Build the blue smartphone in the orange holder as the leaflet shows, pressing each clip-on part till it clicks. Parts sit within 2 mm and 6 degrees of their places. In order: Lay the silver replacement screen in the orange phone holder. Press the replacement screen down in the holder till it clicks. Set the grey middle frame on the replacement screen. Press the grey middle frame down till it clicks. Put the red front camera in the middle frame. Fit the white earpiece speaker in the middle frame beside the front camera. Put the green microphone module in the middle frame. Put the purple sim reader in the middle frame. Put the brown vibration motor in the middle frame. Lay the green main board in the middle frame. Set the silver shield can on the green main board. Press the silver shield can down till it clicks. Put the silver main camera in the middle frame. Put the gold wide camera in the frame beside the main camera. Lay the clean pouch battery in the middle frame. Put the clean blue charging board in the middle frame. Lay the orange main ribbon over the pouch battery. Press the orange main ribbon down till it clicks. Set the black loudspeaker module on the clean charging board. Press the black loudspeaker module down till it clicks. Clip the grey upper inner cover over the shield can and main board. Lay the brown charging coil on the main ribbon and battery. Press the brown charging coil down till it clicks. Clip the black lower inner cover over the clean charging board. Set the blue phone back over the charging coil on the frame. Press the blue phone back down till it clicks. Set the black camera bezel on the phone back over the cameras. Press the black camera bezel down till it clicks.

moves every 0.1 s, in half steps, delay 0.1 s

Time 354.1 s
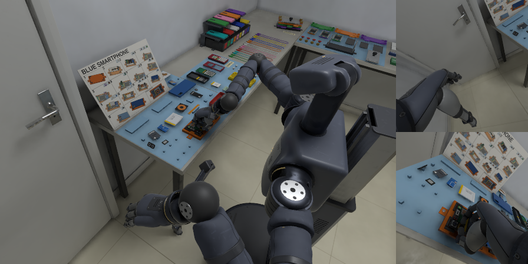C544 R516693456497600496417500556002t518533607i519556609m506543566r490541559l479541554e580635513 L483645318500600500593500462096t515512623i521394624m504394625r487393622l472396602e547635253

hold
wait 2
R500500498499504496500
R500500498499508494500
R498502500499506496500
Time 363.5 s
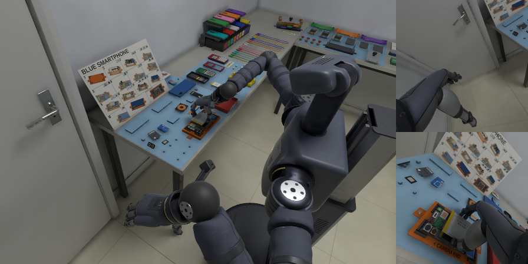C544 R516688471498600501416498554058t516510624i523583626m507583625r490542556l478542551e592633517 L483645319500600500593500462096t515512623i521394624m504394625r487393622l472396602e547636253

hold
R500502500
hold
hold
hold
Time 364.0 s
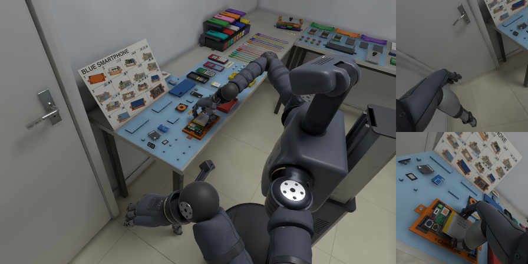C544 R517689471499600501416499554058t516510624i523583626m507583625r490542556l478542551e594634517 L483645318500600500593500462096t515512623i521394624m504394625r487393622l472396602e547636253

hold
R500500498
R500502498500498500500
R500506500
R500506500
R500506500e498496498
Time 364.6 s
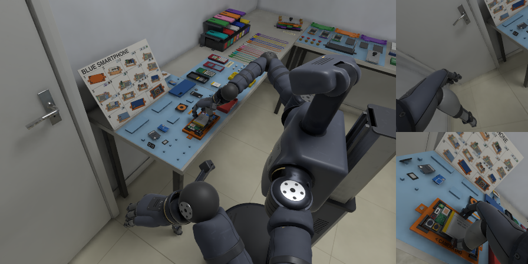C544 R517690471499600501415499553058t516510624i523583626m507583625r490542556l478542551e593634517 L483645318500600500593500462096t515512623i521394624m504394625r487393622l472396602e547636253

R500506500e500494500 Le502494500
R500504500
hold
R502502500
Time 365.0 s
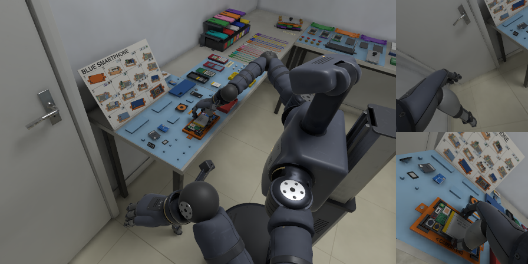C544 R517691471499600500415499553058t516510624i523583626m507583625r490542556l478542551e593633517 L483645318500600500593500462096t515512623i521394624m504394625r487393622l472396602e547635253

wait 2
Rt500506500i500497500m500496500
Rt500499500i500499500m500499500
R500496500t500498500i500502500m500502500
R500494500t500498500i500503500m500503500
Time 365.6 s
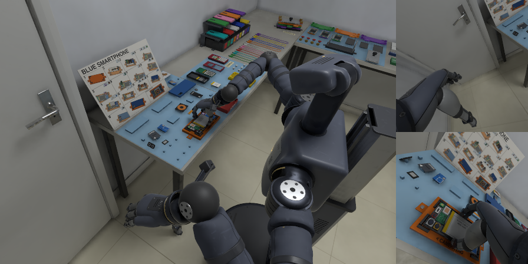C544 R517691471499600501415499553059t515509624i524583626m507583625r490542556l478542551e593634517 L483645318500600500593500462096t515512623i521394624m504394625r487393622l472396602e547635253

R500492500t500498500i500504500m500504500
R500492500i500502500r500500503l500499503
R500490500i500501500r500499504
R500488500r500497504l501498506
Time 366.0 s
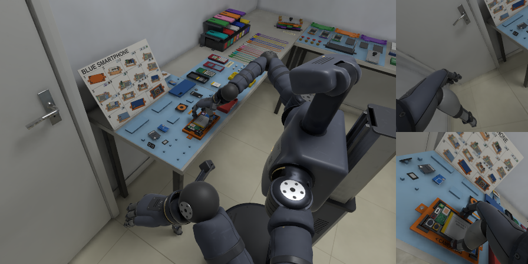C544 R517690470499600501415499553065t515507624i524587626m507587625r490542557l478541551e593633517 L483645318500600500593500462096t515512623i521394624m504394625r487393622l472396602e547635253

R500490500r500499505l500499503
hold
R500498500r500500504l500500502
Rr500500502
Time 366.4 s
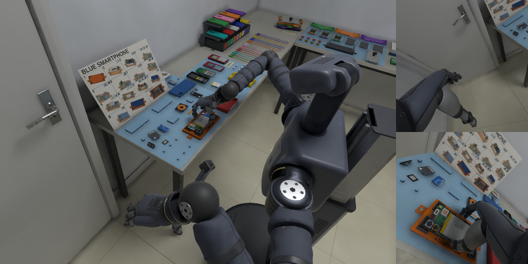C544 R517688470499600500415499553066t515506624i524587626m507587625r490541563l478540556e594632517 L483645318500600500593500462096t515512623i521394624m504394625r487393622l472396602e547635253

Rr500500502
Rl501500502
hold
Rt499498500i499503500m499495499
Rt500492500i497509500m498478490
Rt500486500i494515499m499464472
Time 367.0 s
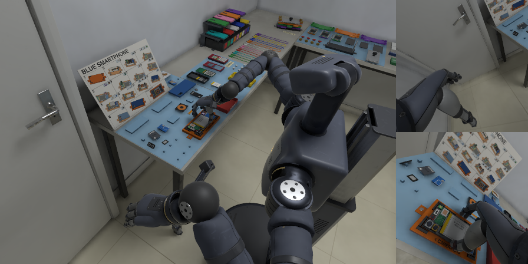C544 R517688470499600501415499553066t515506624i523588626m506586625r490541566l479539559e594632517 L483645318500600500593500462096t515512623i521394624m504394625r487393622l472396602e547635253

Rt500484499i493515498m500465460
Ri497509498m499480464
Rm501492478
Ri498501499m501498490
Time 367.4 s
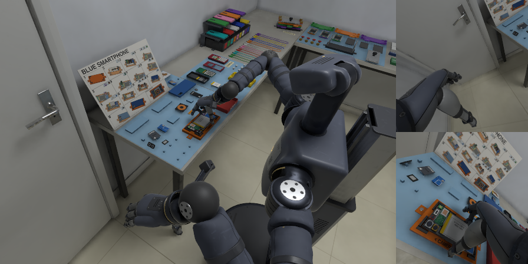C544 R517688470499600501415499553071t515489624i517605624m505545585r490541566l479539559e594632517 L483645318500600500593500462096t515512623i521394624m504394625r487393622l472396602e547635253

Ri498501500m501500496
Rm500500498
Rt500509501i499488502
R496496501t500515501i499482499
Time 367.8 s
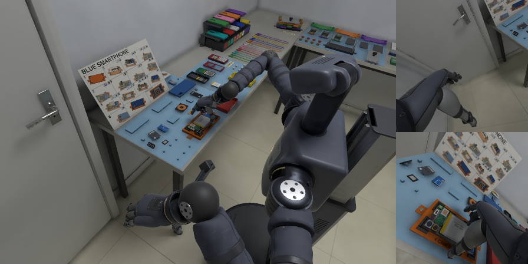C544 R517688470499600501415499553072t515488623i515606623m506544575r490541566l479539559e594632517 L483645318500600500593500462096t515512623i521394624m504394625r487393622l472396602e547635253

R492492499t500515499i500484497
R485494496t500511493i500488487
R477496495500502500500t500512486i501488484
R467498497t501510485i501490488
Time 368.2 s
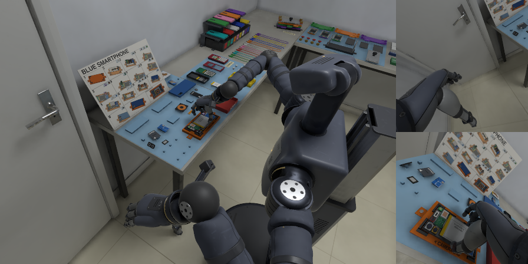C544 R516687470499600500415499553044t515506622i515585620m506544575r490541566l479539559e592632517 L483645318500600500593500462096t515512623i521394624m504394625r487393622l472396602e547635253

R461500496t501511489i501490495
R454500493500502500500t501512494i501491499
R450500491i501495500
R446500492500502500500t501508500i501495500e453492481
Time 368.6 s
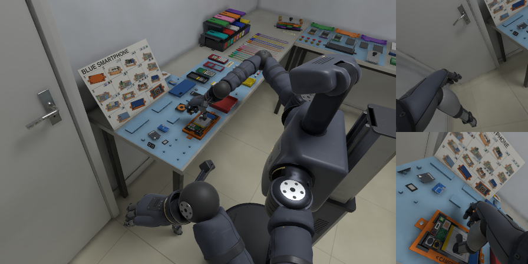C544 R507686469499600500416499554023t516520607i517571608m506544575r490541566l479539559e584631514 L483645319500600500593500462096t515512623i521394624m504394625r487393622l472396602e547635253

R442500491500502500500t500505498i501491496m500500498r500500499l500500499
R438498491t500497500i500497500m501500500r500500501l500499500
R438500489500502500500t501500500
R440500491500504500500t500502500i500497500m500500501r500499500
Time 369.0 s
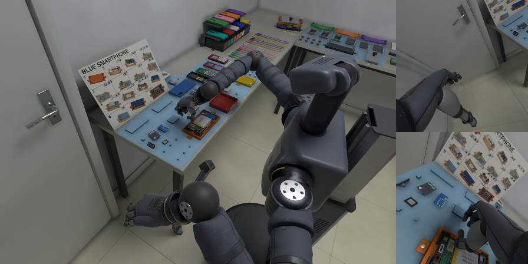C544 R494686467500600500417499555011t517527605i518563606m506543573r490540565l479539559e573630510 L483645318500600500593500462096t515512623i521394624m504394625r487393622l472396602e547635253

R442500491t502516494i503485492m500500497r500500497l500501498
R444500492500502502500t500501500i500501500m499500500r500500499l500501500
R448500492r500500501l500500501e464498475
R454500493500502500500m500500502e468496477
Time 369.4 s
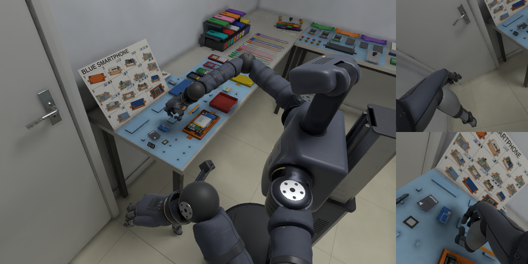C544 R481687465500600500418500557000t518535603i519556603m506543572r490540564l478539558e563631504 L483645318500600500593500462096t515512623i521394624m504394625r487393622l472396602e547635253

R461500494e472498478
R469510497500502500500
R475518498
R486530498
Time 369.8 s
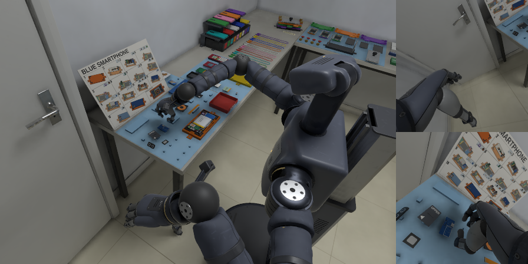C544 R473687463500600500419500558011t517528606i518565607m506543574r490540566l478539560e557631499 L483645318500600500593500462096t515512623i521394624m504394625r487393622l472396602e547635253

R492534499
R496530499
R500520498
R500512500
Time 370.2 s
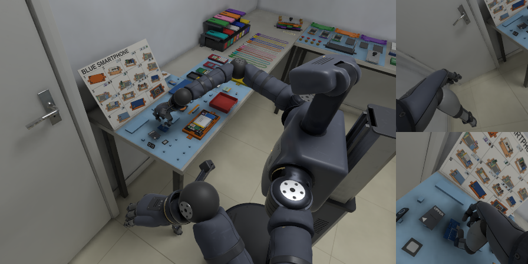C544 R470694463500600500419500558011t517528606i518565607m506543574r490540566l478539560e555635497 L483645319500600500593500462096t515512623i521394624m504394625r487393622l472396602e547635253

hold
R500502500
R502502500
hold
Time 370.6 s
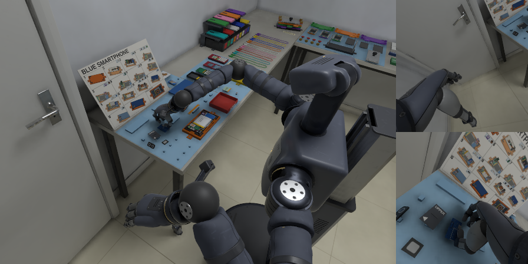C544 R470696463500600500419500558011t517528606i518565607m506543574r490540566l478539560e554636497 L483645318500600500593500462096t515512623i521394624m504394625r487393622l472396602e547635253

hold
hold
R500506500t500505500i500495500
R500510500
R500508500
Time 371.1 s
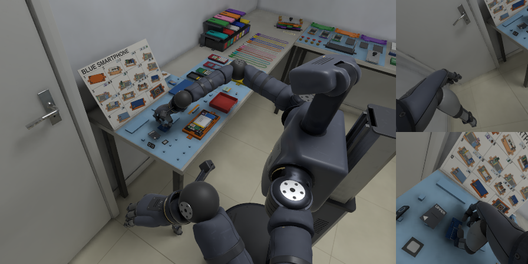C544 R470696463500600500419500558010t517529606i518564608m506543574r490540566l478539560e555636497 L483645318500600500593500462096t515512623i521394624m504394625r487393622l472396602e547635253

Rt500502500i501495500
Ri501495500
Rt500502500i500495500
Rt500503500i500495500
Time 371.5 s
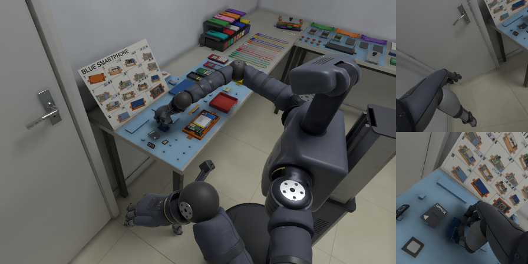C544 R470697463500600500419500558002t517533606i519558608m506543574r490540566l478539560e554637497 L483645318500600500593500462096t515512623i521394624m504394625r487393622l472396602e547635253

Rt500503500i500495500
Rt500499500i500499500
Rt501502498i501498498m500500498r500500498l501500499
Rt501503497i501497497m500500497r500500497l501500497
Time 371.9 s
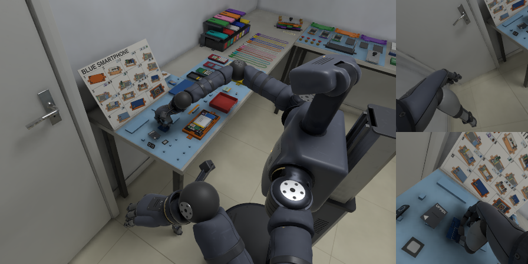C544 R470697463500600500419500558000t517534607i519555608m506543574r490540566l478539560e554637497 L483645318500600500593500462096t515512623i521394624m504394625r487393622l472396602e547635253

Rt501505498i501496498m500500497
R502498500t500504498m500500497r500500497l501500497
R502494500m500500497r500500497l500500497
R500486502m500500497r500500497
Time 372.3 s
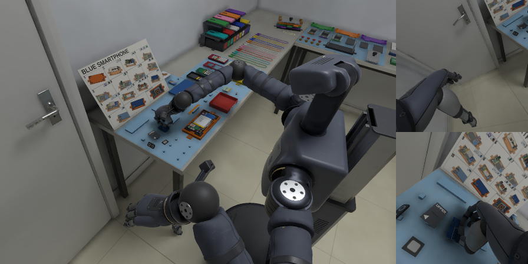C544 R470697463500600500419500558000t518534606i519555608m507543570r490540562l479539556e555637497 L483645318500600500593500462096t515512623i521394624m504394625r487393622l472396602e547635253

R502480502m500500497l500501498
R513474506m500500497r500501498e511478508
R530470512498502500500e525480520
R558476523e550488539
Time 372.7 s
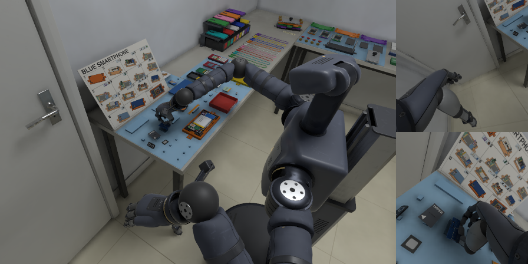C544 R472692464500600500419500558000t518534606i519555608m507543566r490540560l479540554e556634498 L483645318500600500593500462096t515512623i521394624m504394625r487393622l472396602e547635253

R586488535498500500500m500501499r499501499l500501499e575490551
R611496548
R625496552498500502500
R632500555
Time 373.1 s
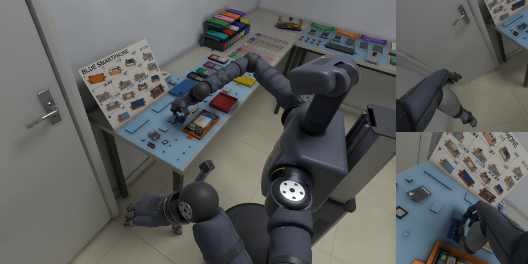C544 R492690472499600499419500559000t518534606i519555608m507544565r490541559l478541553e571632509 L483645319500600500593500462096t515512623i521394624m504394625r487393622l472396602e547636253

R631500553496500501500
R618502547
R599506539e623506513
R569508528
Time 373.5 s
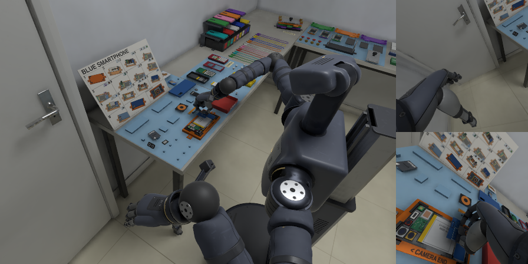C544 R519690483497600497419500559000t518534606i519555608m507544565r490541558l478541553e602635519 L483645319500600500593500462096t515512623i521394624m504394625r487393622l472396602e547635253

R541508518500498500500
R520508509
R505506503
hold
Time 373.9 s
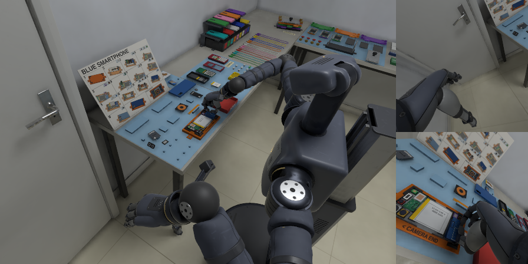C544 R527692487497600497419499558000t518534606i519555608m507544565r490541558l478541553e616636519 L483645318500600500593500462096t515512623i521394624m504394625r487393622l472396602e547635253

hold
hold
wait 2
R502502500500504502500
R502504498501508504500
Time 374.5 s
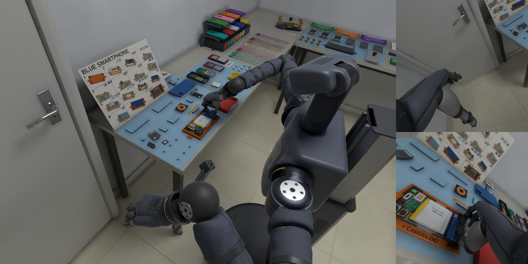C544 R527692487497600497419499559000t518534606i519555608m507544565r490541558l478541553e616636519 L483645318500600500593500462096t515512623i521394624m504394625r487393622l472396602e547635253

R502506498
R500508500
R500508500
R500508500
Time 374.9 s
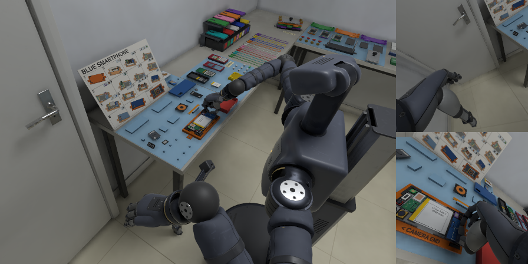C544 R527693486496600497421498561000t518534606i519555608m507544565r490541558l478541553e615637519 L483645318500600500593500462096t515512623i521394624m504394625r487393622l472396602e547635253

R500506500
hold
R500502500
hold
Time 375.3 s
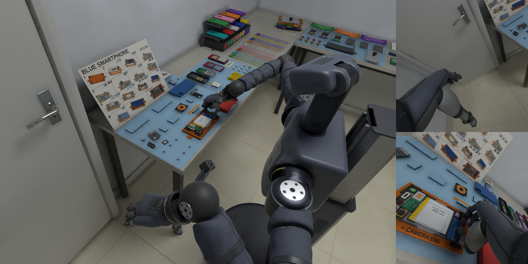C544 R527694486496600497421498561000t518534606i519555608m507544565r490541558l478541553e615637519 L483645318500600500593500462096t515512623i521394624m504394625r487393622l472396602e547635253

hold
hold
Rt500503499
Rt500501500i500498499
R500496500t500499500i500501500
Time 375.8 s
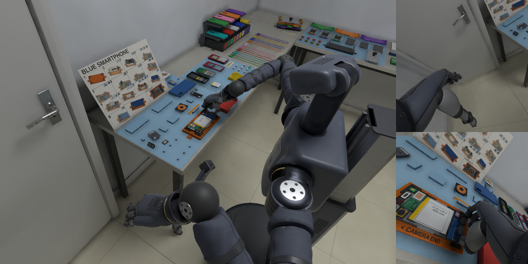C544 R527695486496600497421498561000t518534607i519555608m507544565r490541558l478541553e615637519 L483645318500600500593500462096t515512623i521394624m504394625r487393622l472396602e547635253

R500494500t500498500i500502500
R500492500t500497500i500504500
R500492500t500499500i499506500m500499503r500500502l500500502
R500490500m500500506r500500504l500500503
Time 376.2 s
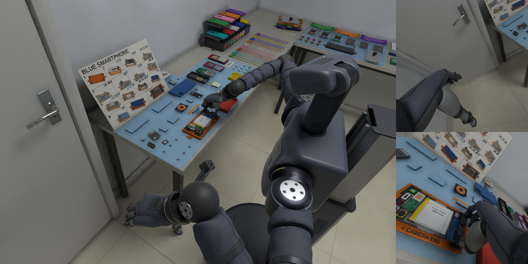C544 R527693486496600497421498561004t517532607i519558608m507544565r490541559l478541553e615637519 L483645318500600500593500462096t515512623i521394624m504394625r487393622l472396602e547635253

R500488500t500501500m500500506l500500503
R500490500t500501500m500500505r500500503l501498503
R500494500m500500503r500500502l501498503
Rm500500502r500500502l501499503
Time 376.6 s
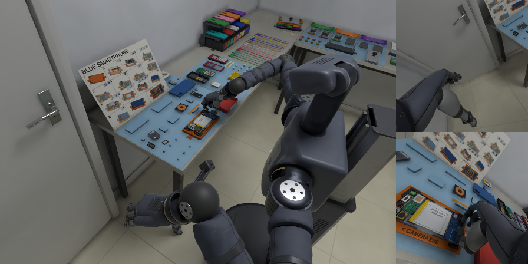C544 R527691486496600497421498561005t517533607i518561608m507544572r490541563l478540557e615637519 L483645318500600500593500462096t515512623i521394624m504394625r487393622l472396602e547635253

Rr500500502
Rm500500501
Rr500499501
R500500502t500498500i500502500r500499501
R494498513
R484498529502500500500
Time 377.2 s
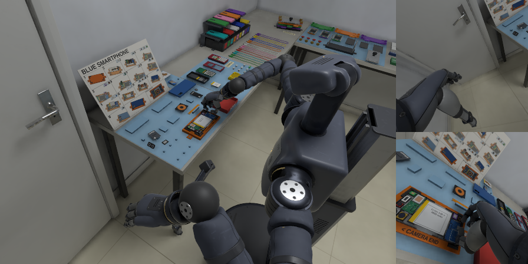C544 R527691487496600497421498561005t518533607i518562608m507544574r490540566l479539559e615637519 L483645318500600500593500462096t515512623i521394624m504394625r487393622l472396602e547635253

R472498553
R462500571504500499500
R459508579506500499500
R459516575
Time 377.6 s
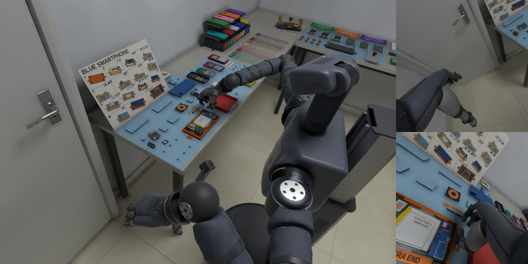C544 R521691497496600499421497561008t517531607i518563608m507544574r490540566l479539559e615637519 L483645318500600500593500462096t515512623i521394624m504394625r487393622l472396602e547635253

R468524557504500499500
R479528538
R491524520e492496499
R499518504e492496499
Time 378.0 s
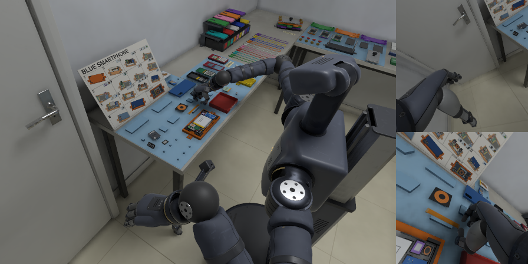C544 R514696510497600502421497561008t517531607i518563608m507544574r490540566l479539559e612638519 L483645319500600500593500462096t515512623i521394624m504394625r487393622l472396602e547635253

R500510500e498504500
R500506500e496504499
R502504500
hold
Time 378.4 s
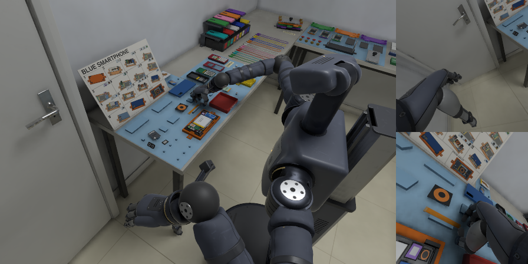C544 R513699511497600502421496561008t517531607i518563608m507544574r490540566l479539559e611638519 L483645318500600500593500462096t515512623i521394624m504394625r487393622l472396602e547635252

hold
hold
hold
R500504500
R502508500
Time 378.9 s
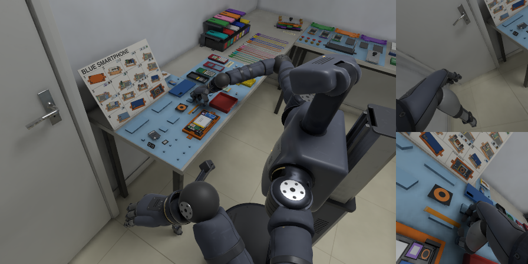C544 R514699511497600502421496561008t517531607i518563608m507544574r490540566l479539559e611638519 L483645318500600500593500462096t515512623i521394624m504394625r487393622l472396602e547635253

R502508498
R500506500
hold
hold
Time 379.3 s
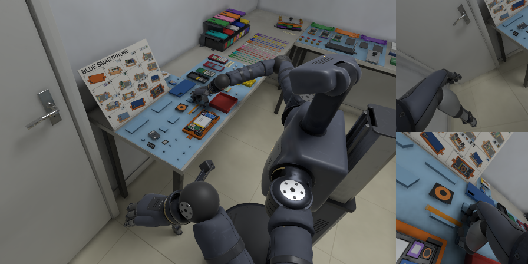C544 R514700511497600502421496561008t517531607i518563608m507544574r490540566l479539559e611638519 L483645318500600500593500462096t515512623i521394624m504394625r487393622l472396602e547635253

R500500500
hold
Rt500504500i500495500
Rt500505500
Ri500494500
Ri501494500
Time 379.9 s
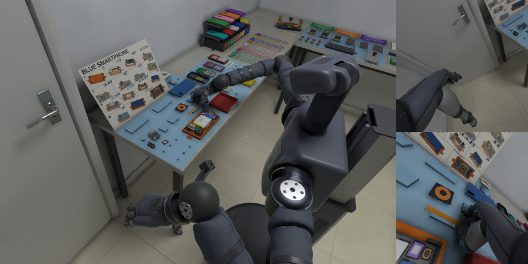C544 R514700511497600502421496561002t518535606i518559608m507544574r490540566l479539559e611638519 L483645318500600500593500462096t515512623i521394624m504394625r487393622l472396602e547635253

Rt500497499i500499499
Rt501500498i501497497m500500499r500500499l500500499
Rt500502498m500500497r500500497l500500497
Rt500503499i500496499
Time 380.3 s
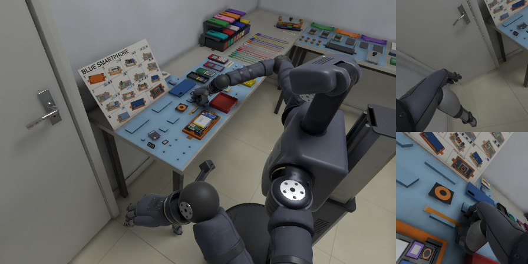C544 R514700511497600502421496561002t518533606i519557607m507544573r490540565l479539559e611638519 L483645318500600500593500462096t515512623i521394624m504394625r487393622l472396602e547635253

Rm500500497r500500497
Rm500500497r500500497l501501498
Ri501496498m500500497l501501498
Rm500500497r500501497l501501498
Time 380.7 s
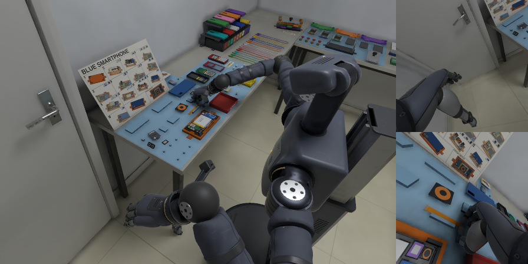C544 R514700511497600502421496561002t518534606i518557608m507544569r490540561l479540556e611638519 L483645318500600500593500462096t515512623i521394624m504394625r487393622l472396602e547635253

hold
R500498500m500500497l500501498
R500494500
R500484500r500501499
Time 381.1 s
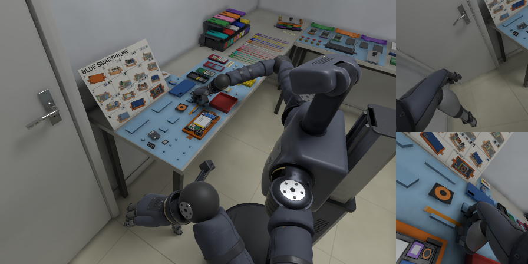C544 R514700511497600502421496561002t518534606i519557608m507544566r490541559l479541553e611638519 L483645318500600500593500462096t515512623i521394624m504394625r487393622l472396602e547635253

R502474498
R505464483
R513460464
R523468438
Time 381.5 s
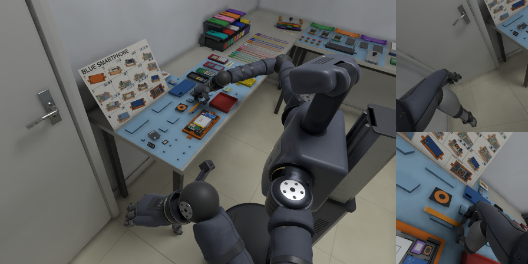C544 R515694508497600502421496561002t518534606i519557608m507544565r490541559l479541553e612637519 L483645319500600500593500462096t515512623i521394624m504394625r487393622l472396602e547635253

R531482414498500500500
R534496404
R532504408498500500500
R525510427e478494501
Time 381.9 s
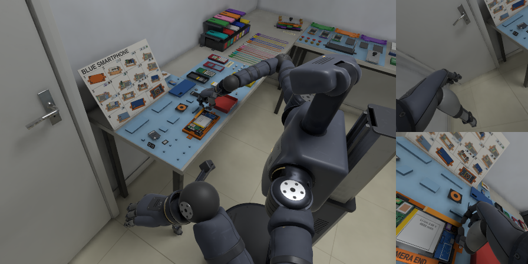C544 R522691490496600501421496561002t518534606i519557608m507544565r490541559l479541553e611636519 L483645318500600500593500462096t515512623i521394624m504394625r487393622l472396602e547635253

R517510453
R507508479
R501506494
hold
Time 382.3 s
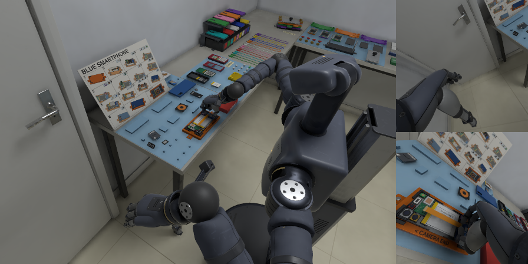C544 R525692481496600501421496561002t518534606i519557608m507544565r490541559l479541553e607636519 L483645318500600500593500462096t515512623i521394624m504394625r487393622l472396602e547635253

hold
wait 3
R502502502500502502500
hold
R502504500500502500500
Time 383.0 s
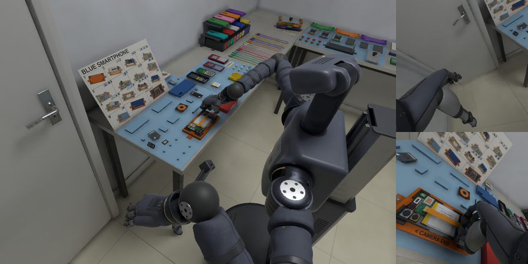C544 R525693481495600501421496561002t518534606i519557608m507544565r490541558l479541553e607636519 L483645318500600500593500462096t515512623i521394624m504394625r487393622l472396602e547635253

R500506500
R500506500
R500504500
R500504500
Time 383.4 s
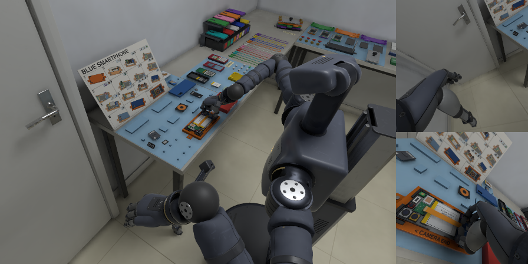C544 R525694481496600501422496562002t518534606i519557608m507544565r490541558l479541553e607637519 L483645318500600500593500462096t515512623i521394624m504394625r487393622l472396602e547635253

hold
hold
hold
Rt500501499i500498499
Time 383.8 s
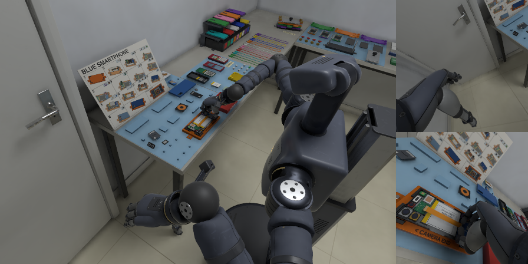C544 R525694481496600501422496562002t518534606i519557608m507544565r490541558l479541553e607637519 L483645318500600500593500462096t515512623i521394624m504394625r487393622l472396602e547635253

Rt501500500i500499500
R500498500t500498500i500502500
R500494500t500497500i500503500
R500492500i500505500m500500501r500500501l500500501
R500492500t499500500m500500505r500500502l500500502
